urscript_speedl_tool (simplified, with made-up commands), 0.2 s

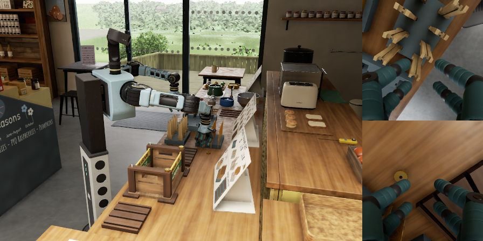R 143 817 1781, -6 100 -2, -77 -6 -63, 31, tips 19 -24 131, 19 23 131, -19 23 131, -19 -23 131. L -45 686 2072, 0 100 0, -96 0 -26, 31, tips 18 24 131, 19 -24 131, -19 -24 131, -19 23 131. Base. Camera 1676, 0 35 94, 100 0 0

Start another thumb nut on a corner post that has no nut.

right: speedl(in_tool([0.004, -0.037, 0.045, -0.02, -0.05, -1.71]), a=5)
right: rq_move(186)
right: set_thumb([0.000, 0.000, 0.000])
right: set_index([0.000, 0.000, 0.000])
right: set_middle([0.000, 0.000, 0.000])
right: set_ring([0.000, 0.000, 0.000])
left: speedl(in_tool([-0.002, 0.000, 0.001, 0.00, 0.00, 0.00]), a=5)
left: rq_move(183)
left: set_thumb([0.000, 0.000, 0.000])
left: set_index([0.000, 0.000, 0.000])
left: set_middle([0.000, 0.000, 0.000])
left: set_ring([0.000, 0.000, 0.000])
set_base([0.000, 0.000, 0.00])
